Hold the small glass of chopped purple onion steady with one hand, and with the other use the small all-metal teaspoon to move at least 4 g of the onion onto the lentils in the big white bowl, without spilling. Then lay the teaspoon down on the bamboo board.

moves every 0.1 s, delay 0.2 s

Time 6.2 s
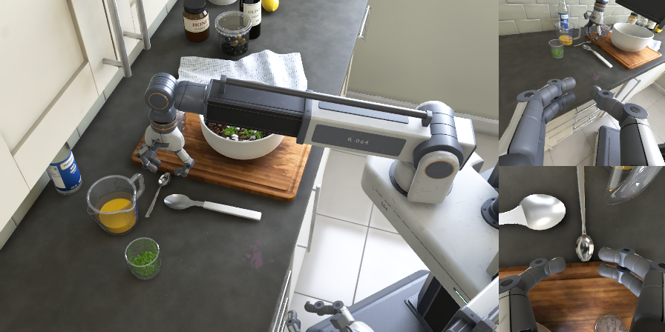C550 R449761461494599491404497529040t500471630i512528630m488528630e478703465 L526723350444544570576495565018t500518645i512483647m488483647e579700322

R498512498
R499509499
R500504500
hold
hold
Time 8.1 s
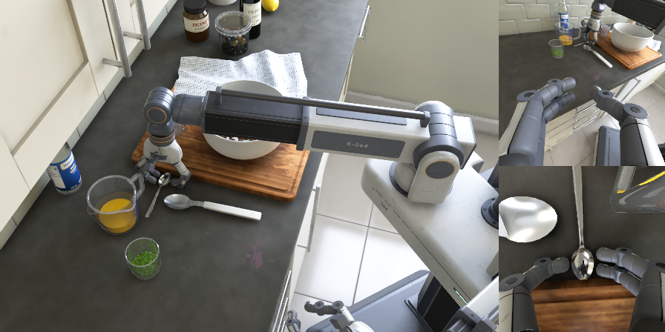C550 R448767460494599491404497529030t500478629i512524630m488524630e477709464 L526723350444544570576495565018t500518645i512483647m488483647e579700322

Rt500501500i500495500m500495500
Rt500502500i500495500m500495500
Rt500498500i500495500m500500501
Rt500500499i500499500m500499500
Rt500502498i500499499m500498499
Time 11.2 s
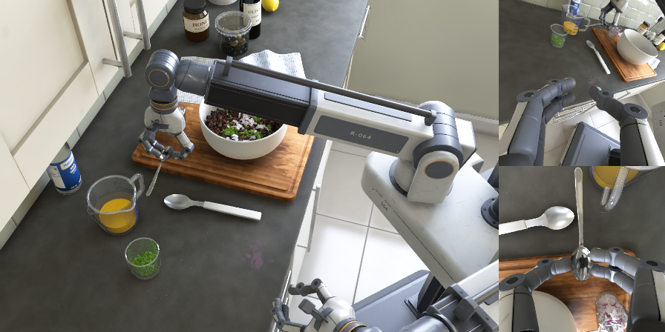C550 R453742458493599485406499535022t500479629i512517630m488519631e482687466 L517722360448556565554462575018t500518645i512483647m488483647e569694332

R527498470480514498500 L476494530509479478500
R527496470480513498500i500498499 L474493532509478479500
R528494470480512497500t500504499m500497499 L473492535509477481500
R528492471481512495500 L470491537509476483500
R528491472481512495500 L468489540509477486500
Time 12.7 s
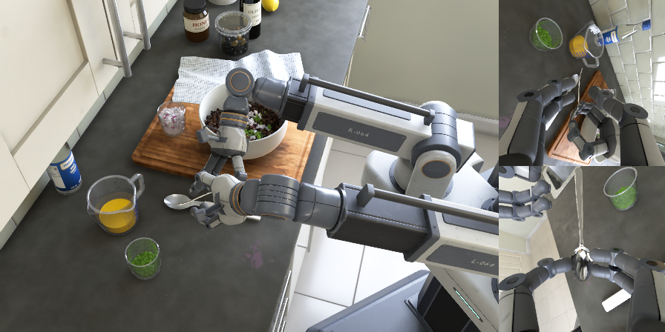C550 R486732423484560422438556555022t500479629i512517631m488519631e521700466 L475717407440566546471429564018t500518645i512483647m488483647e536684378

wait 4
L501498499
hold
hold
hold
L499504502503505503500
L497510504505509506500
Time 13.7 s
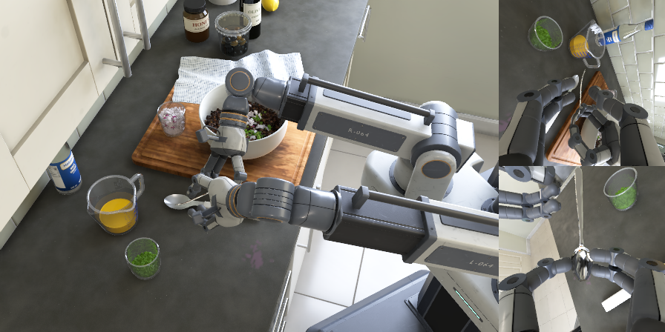C550 R486732423484560422438556555022t500479629i512517631m488519631e520700466 L475718407440566546471429564018t500518645i512483647m488483647e535685378

L493512506504507505500
L492510509
L493507508
L496504505
L498502502
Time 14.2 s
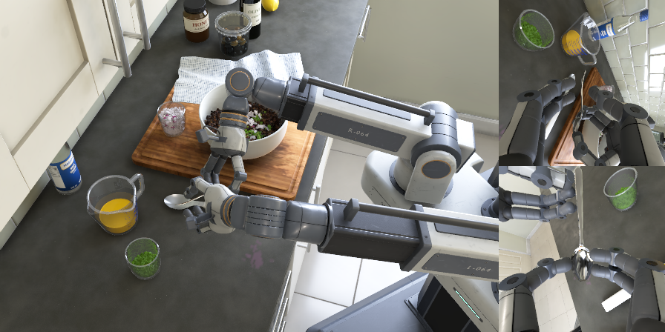C550 R486732423484560422438556555022t500479629i512517631m488519631e520700466 L472723410441560555480424562018t500518645i512483647m488483647e532692377

L500500501
hold
hold
Lt500496500i500504500m500504500
Lt500495500i500505500m500505500
Lt500495500i500505500m500505500
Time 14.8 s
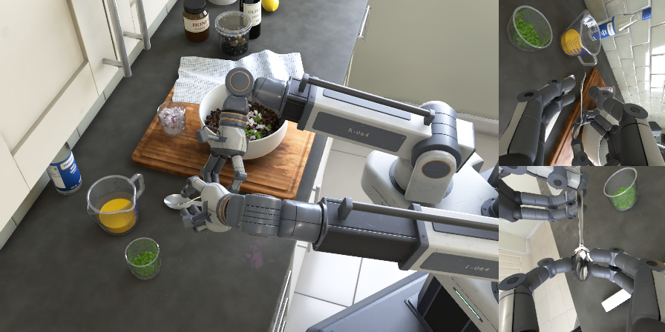C550 R486732423484560422438556555022t500479629i512517631m488519631e520700466 L471724411441560554480424562017t500517645i512483647m488483647e531692378

Lt500495500i500506500m500506500
Lt500495500i500505500m500505500
Lt500495500i500506500m500506500
Lt500495500i500506500m500506500
Lt500499499i500501499m500501499
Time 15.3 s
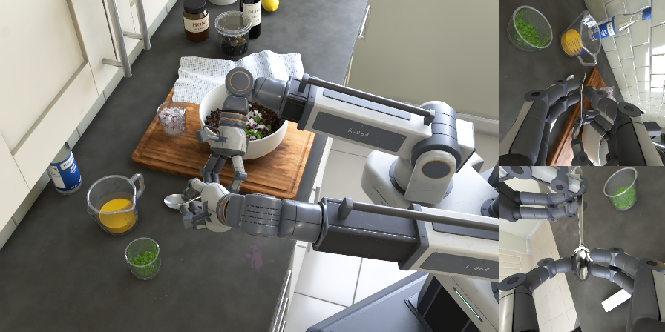C550 R486732423484560422438556555022t500479629i512517631m488519631e520700466 L471724411441560554480424562000t500509646i512492647m488492647e531692378

Lt500496498i500503498m500503498
Lt500493496i500505497m500505497
hold
Lt500493497
Li500506498
hold
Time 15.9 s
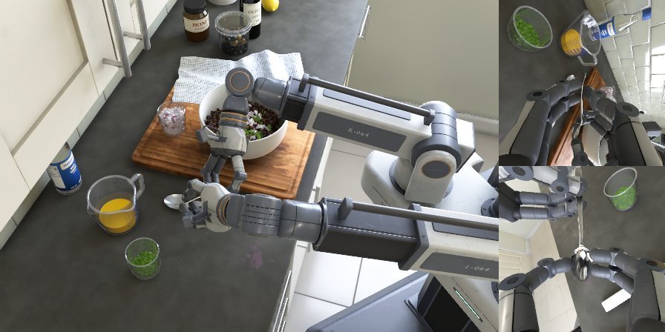C550 R486732423484560422438556555022t500479629i512517631m488519631e520700466 L471724411441560554480424562000t500508645i512493647m488493646e531692378

hold
Rt500501501i500499500m500499502
Rt500490510i500511510m500511511
Rt500472517i500533518m500532517
Rt500456515i500545515m500544514
Rt500457507i500541507m500540506
Rt500472500
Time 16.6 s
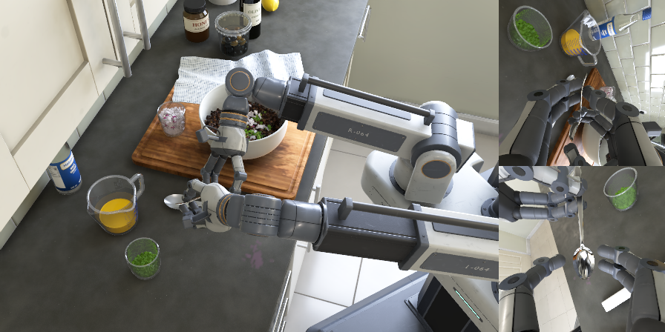C550 R486732423484560422438556555074t500454646i512545648m488546648e520700466 L471724411441560554480424562000t500508645i512493646m488492647e531692378

Rt500487498m500511499
Rt500495498i500508498m500507498
Rt500497499
R499497506t500507499i500494499m500493499 Lt500490496i500507497m500509497
R496494518t500512500i500489500m500489500 Lt500488495i500508496m500510496
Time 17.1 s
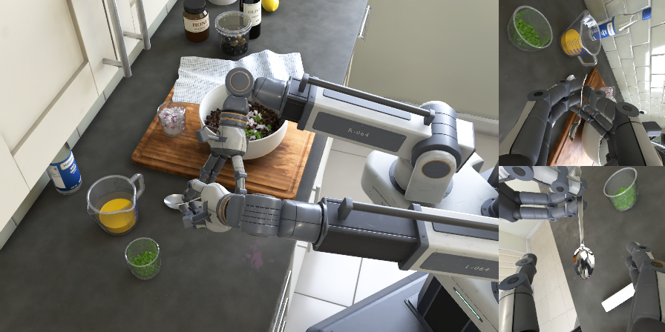C550 R486732423484560422438556555126t500425646i512572647m488572647e520700466 L471724411441560554480424562000t500508645i512493646m488492647e531692378

R490491531i500489500m500489500 L496495505500501503500i500509496
R483489540499500502500t500510499i500490499m500490499 L488490515500501507500m500511495
R479489545499498504500t500507499i500490499m500490499 L481485526499502510500
R477489546500496506500t500506500i500489500m500489500 L476480534499502513500
R475488546501495509500t500506500i500495500m500495500 L475477538499503515500
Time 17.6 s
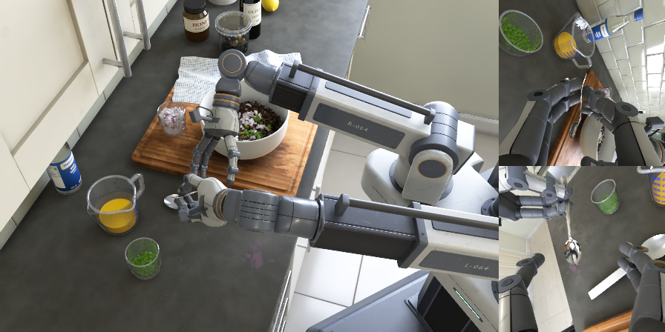C550 R478728442484559421435554554096t500442645i512554646m488554646e513697480 L464720419436554555490423563000t500507645i512493646m488493647e528692382

R475487546501494511500t500507500i500496500m500495500 L476476541500503516500
R477487547501494512500t500500501i500499500m500499500 L479476543500503517500
R478488548501494512500t500501501i500494500m500494500 L481476544500503517500
R479489548502495513500t500503500i500498500m500499500 L484476544500504517500
R481490549502496513500t500505499i500499500 L486476545500504517500
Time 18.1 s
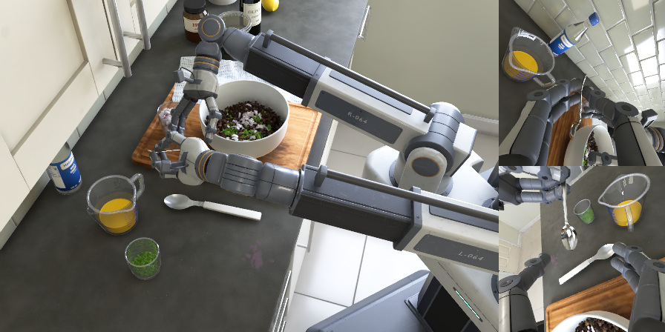C550 R467722464481557420422540547087t500445646i512549647m488549647e501693503 L453709439428537558513424564000t500507645i512493646m488493647e521691399

R484492549503499512500t500506499i500497500m500497500 L488477546500503517500
R485497550505502510500t500502500i500501500m500501500 L490479548500502518500
R485501550507505509500 L492483550499502518500
R485504550509507509500 L493487551499501519500
R486506549509508508500 L494496550497501519500
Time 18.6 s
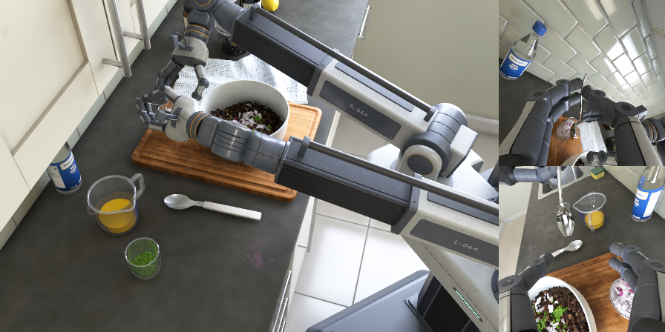C550 R456721494468558425416518550080t500451646i512548647m488548647e496690524 L446697468423511563542435563000t500507645i512493646m488493647e516693419

R488507550509507508500 L496508547495500518500
R493512549508503508500 L497521536494499515500
R498518545506498507500 L499530520493499511500
R503528536501494506500 L500531507495499507500
R508539523496491505500 L501527502
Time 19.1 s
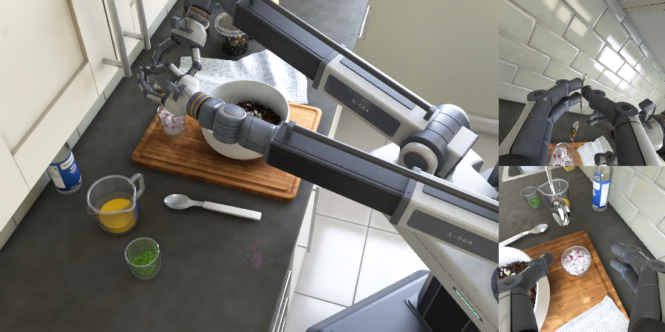C550 R451727517457562435417501556080t500451646i512548647m488548647e497693541 L443704486422497562556453568000t500507645i512493646m488493647e514707437

R510541506493490504500 L501518500
R509533490493489503500 L501507499
R506521480494489502500 L501500498
R502512476496491502500
R500505481498495501500
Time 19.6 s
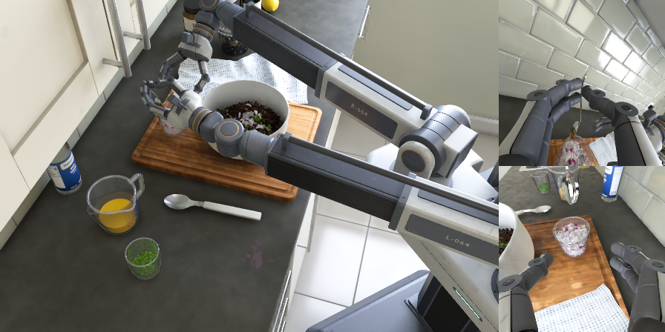C550 R455744519466552422408500540080t500451646i512548647m488548647e495713550 L443713486422496562557455569000t500507645i512493646m488493647e514715438

R500500490
hold
hold
R501498500 L501498500
R501501497
R500506491
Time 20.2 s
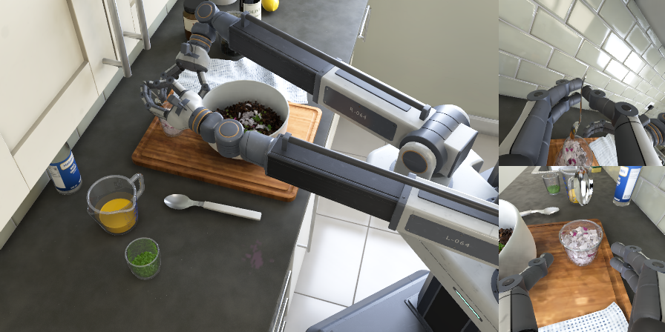C550 R454746514469550419407500536080t500451646i512548647m488548647e493716547 L443713486422496562557455569000t500507645i512493646m488493647e514715438

R498510486
R495510483
R495509483
R495508484
R496506486t500508500i500492500m500491500
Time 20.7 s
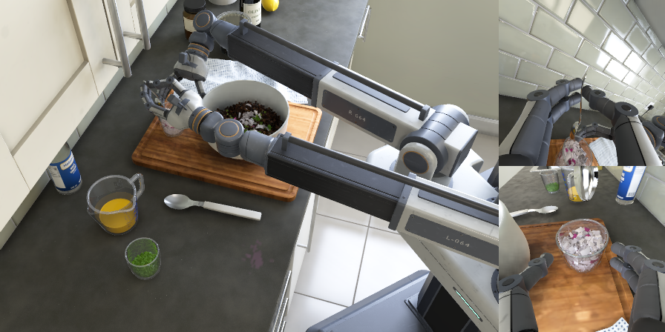C550 R452752507469550419407500536080t500451646i512548647m488548647e492720541 L443713486422496562557455569000t500507645i512493646m488493647e514715438

R497504489t500511500i500488500m500488500
R499502494t500510500i500488500m500488500
R500501497t500507500i500498500m500488500
Rt500500499m500499500
R501499499t500506499i500497500m500498500
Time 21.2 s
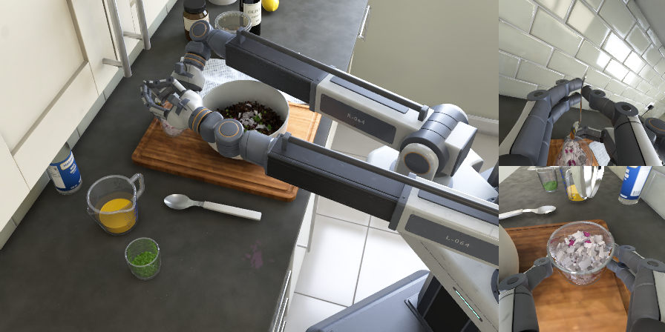C550 R451754503469550419407500536063t500459646i512540647m488538647e491722538 L443713486422496562557455569000t500507645i512493646m488493647e514715438

Rt500512498i500492499m500494499
Rt500514498i500489499m500491499
hold
Rt500515498i500488499m500489499
R501500500 L501498499
hold
R501500499
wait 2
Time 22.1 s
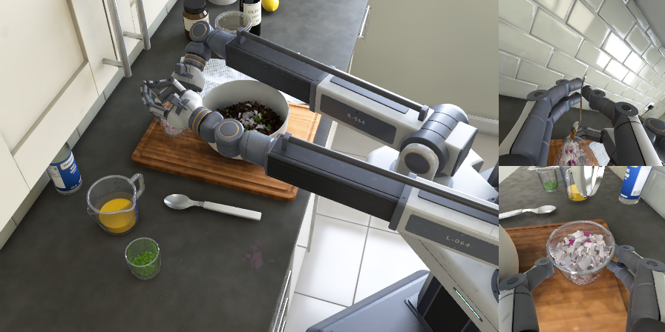C550 R451754503469550419407500536061t500461645i512539647m488538647e491722538 L443712486422496562557455569000t500507645i512493646m488493647e514715438

R500500498
R499500495
R498500492
R498500490
R498500491
R499501492
hold
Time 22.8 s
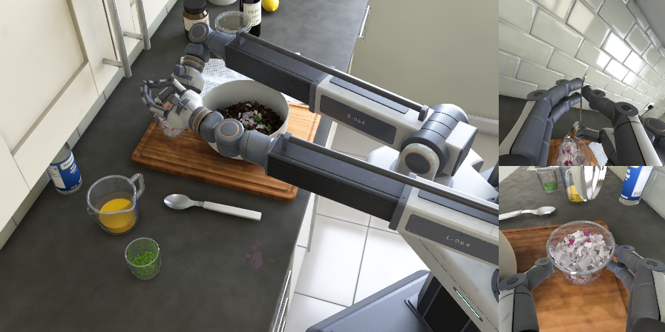C550 R450754500469550419407500536061t500461645i512539647m488538647e490722535 L443712486422496562557455569000t500507645i512493646m488493647e514715438

hold
hold
L503509502496501499500
L504519504493502498500
L504524503495502498500
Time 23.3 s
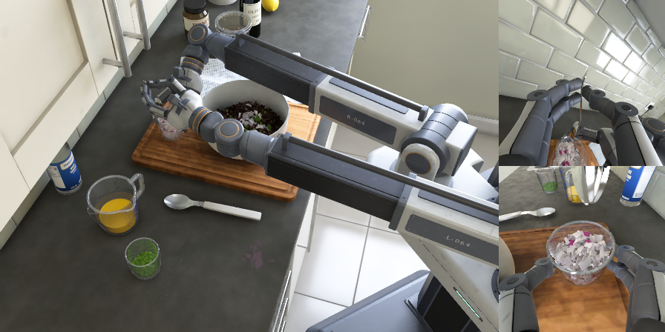C550 R450754500469550419407500536061t500461645i512539647m488538647e490722535 L444714487422498563557457570000t500507645i512493646m488493647e514715438

L502524501499501498500
L501523499501500498500
L499521499502499498500
L499519498503499497500
L499516498504499496500
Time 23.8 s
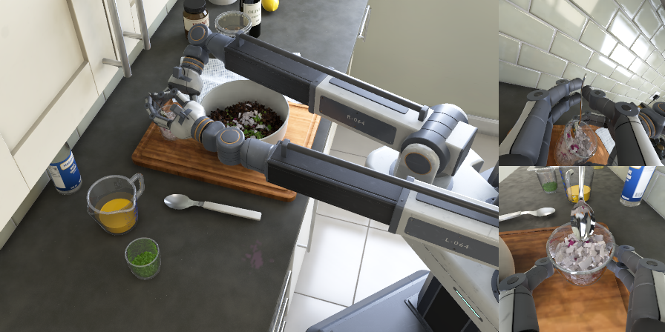C550 R450754500468550419407500536061t500461645i512539647m488538647e490722535 L444727487423502563556456570000t500507645i512493646m488493647e514724438

L498513497504499494500
L496511497505498492500
L495510497507497489500
L495511497509496487500
L495511497510496486500
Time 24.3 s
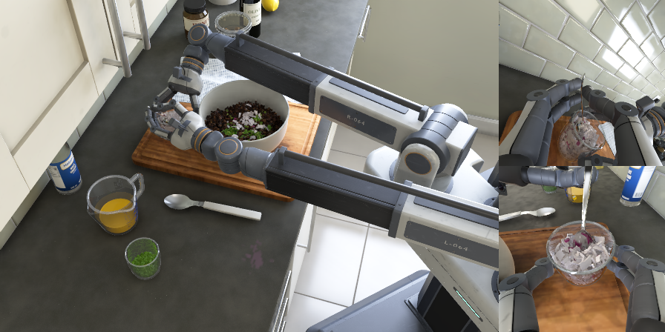C550 R450754500468550419407500536061t500461645i512539647m488538647e490722535 L442734486421507561548444567000t500508645i512493647m488494646e513728438

L496510496511496486500
L497508496512497486500
L498507496513497486500
L498505496512497488500
L498503496511497490500
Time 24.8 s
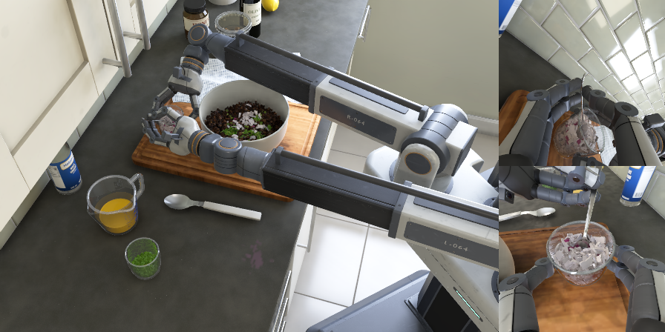C550 R450754500468550419407500536061t500461645i512539647m488538647e490722535 L440740485420515558526421556000t500508645i512493647m488494646e511728439

L499499496509498492500
L499494495507498494500
L499491495505499496500
L499491496505499497500
L500493496505499497500i500508497
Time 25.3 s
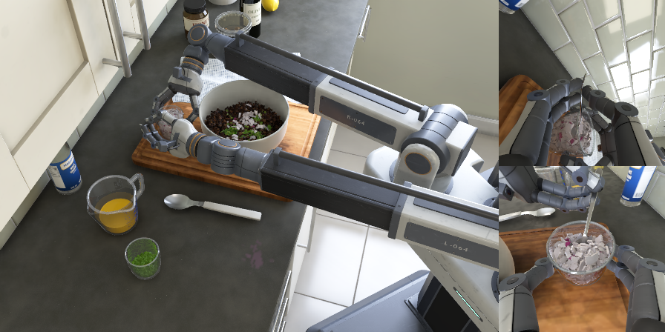C550 R450754500469550419407500536061t500461645i512539647m488538647e490722534 L439739483420517558514412545000t500508645i512494646m488493647e510727437

L500494496506499497500
L500496496506499497500
L499497496506498497500
L499498495507498496500
L499499495509498494500
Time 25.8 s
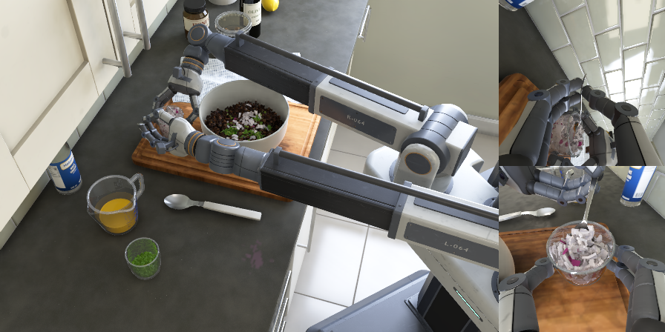C550 R450754500469550419407500536061t500461645i512539647m488538647e490722534 L439737481420516558508407536000t500507645i512493647m488493647e510726436

L500502494512498492500
L501504493516497490500
L502508492520496488500
L502509493522495487500
L502506496515497491500
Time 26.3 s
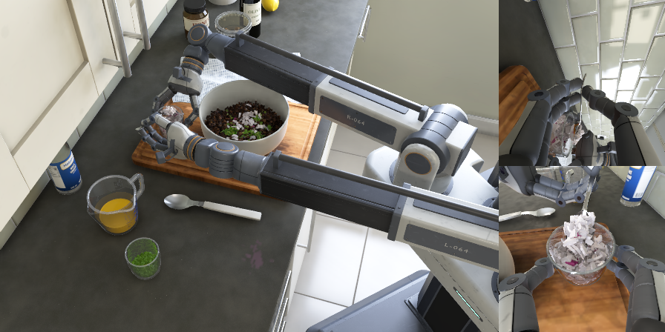C550 R450754500469550419407500536061t500461645i512539647m488538647e490722534 L438739478419514557490401511000t500507645i512493647m488493647e510728433

hold
hold
hold
hold
hold
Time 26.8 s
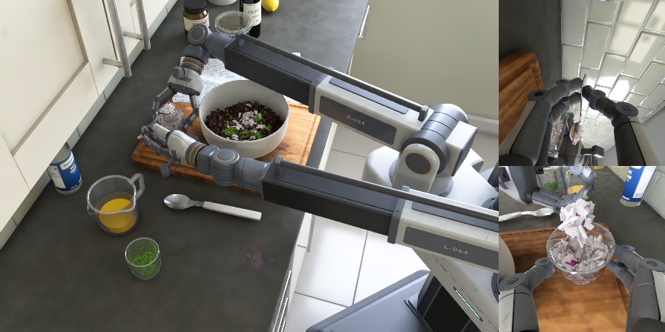C550 R450754500469550419407500536061t500461645i512539647m488538647e490722534 L439741477419513557482402498000t500507645i512493647m488493647e511730433

hold
L500495499504499499500
L501491498508498499500
L501489498509498499500
L501488499508499499500
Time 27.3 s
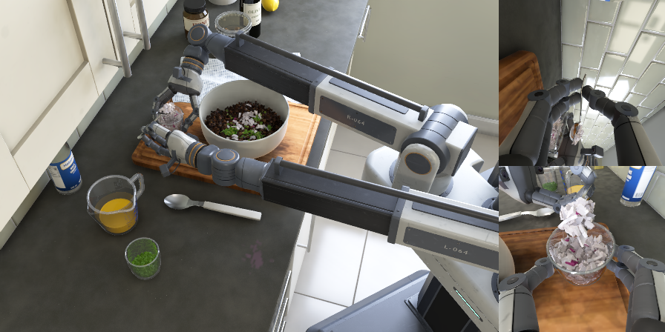C550 R450754500469550419407500536061t500461645i512539647m488538647e490722534 L439740477418512557482402494000t500507645i512493647m488493647e511730433

L501486499506499499500
L502484499504500499500
L506481499502503500500
L510479498501506500500
L516478497500510500500
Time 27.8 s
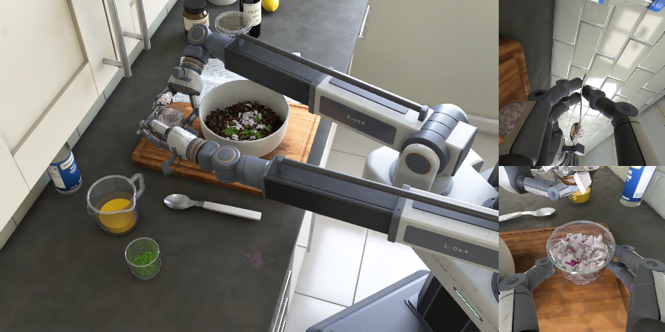C550 R450754500469550419407500536061t500461645i512539647m488538647e490722534 L440732477418507557480403483000t500507645i512493647m488493647e512726432

L521479497500513500500
L524483497500515500500
L525488498500516500500
L525492499500517500500
L527496501499517499500
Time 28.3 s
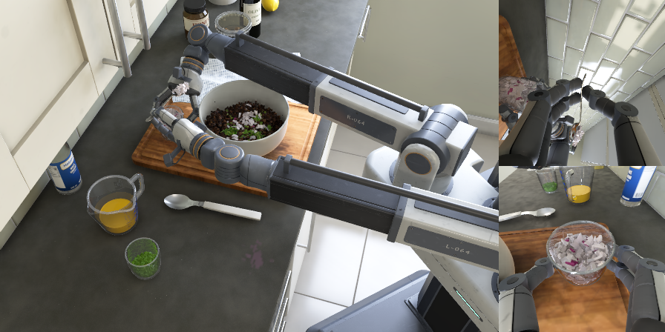C550 R450754500469550419407500536061t500461645i512539647m488538647e490722534 L449724476432508572477404488000t500507645i512493647m488493647e514718422

L530499501497518498500
L532499501496518498500
L531499502495517497500
L528499502495516497500
L522499502495513498500
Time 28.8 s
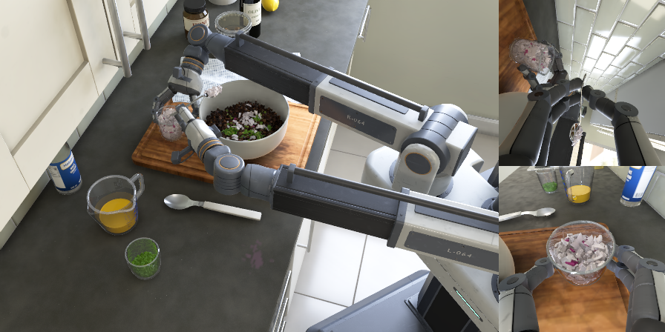C550 R450754500469550419407500536061t500461645i512539647m488538647e490722534 L465723477457513589472404500000t500507645i512493647m488493647e515715415

L515499501495509499500
L507499501494505502500
L501498501494503507500
L499497503492505514500
L498495505489506521500
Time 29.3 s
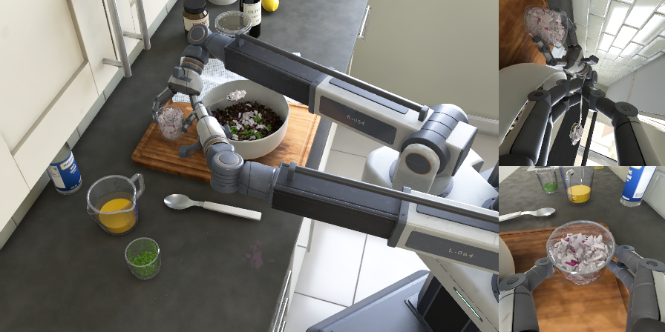C550 R450754500469550419407500536061t500461645i512539647m488538647e490723534 L473724478473523594473405515000t500507645i512493647m488493647e514710414

L500493508488508526500
L503491510487509529500
L506490511488509530500
L509490511488509530500
L512490511489509529500
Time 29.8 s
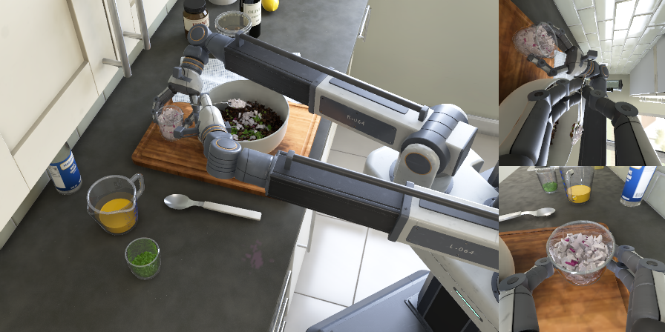C550 R450754500469550419407500536061t500461645i512539647m488538647e490723534 L473721482474530592517408535000t500507645i512493647m488493647e513704419

L514489511490509528500
L516491511490509529500
L517493511490509530500
L519495511489510530500
L521497511489510531500
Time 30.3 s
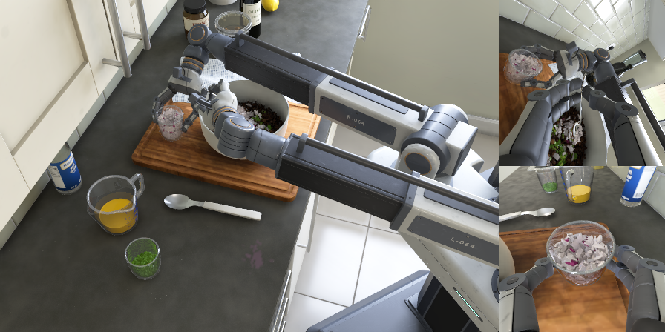C550 R450754500469550419407500536061t500461645i512539647m488538647e490722534 L480717489472533590566439543000t500507645i512493647m488493647e521699425

L523500510489510533500
L525503509488511534500
L525507507488511534500
L524510506488511532500i500509496m500511495
L515507503492507521500
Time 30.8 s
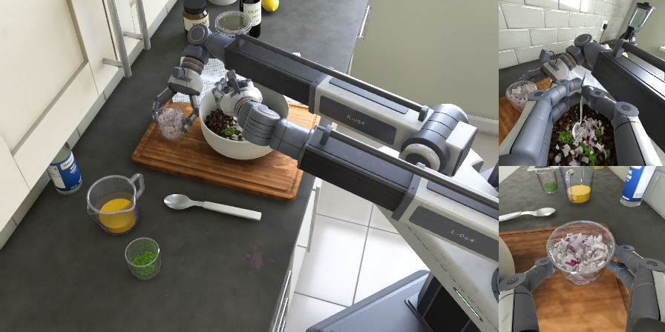C550 R450754500469550419407500536061t500461645i512539647m488538647e490722534 L493718494469534589595502532000t500507645i512493647m488493647e534700429

hold
L501499499
L501499499500500500500
hold
hold
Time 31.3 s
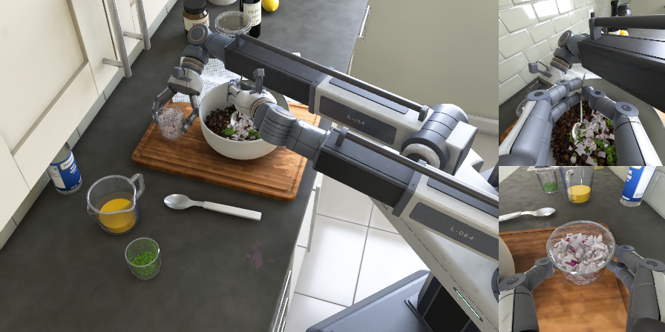C550 R450754500469550419407500536061t500461645i512539647m488538647e490722534 L497720495468535588594522526000t500507645i512493647m488493647e538702430

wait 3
L481478499506493496500
L461458499511486491500
L453457497513483490500
L455469495514483490500
L457482493515484491500
